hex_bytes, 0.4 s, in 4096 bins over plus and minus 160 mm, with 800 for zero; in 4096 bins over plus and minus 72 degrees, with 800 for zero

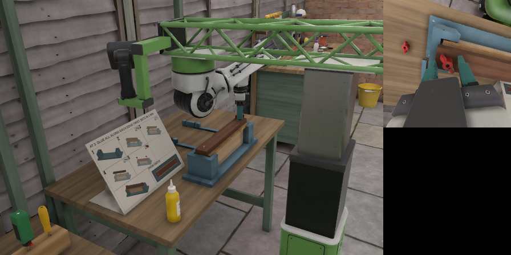R 218 636 1620, 0 100 0, -12 0 -99, 46. Base. Camera 800, -2 39 92, 100 4 0

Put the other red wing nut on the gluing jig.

8038075DF8008008005BE800800800
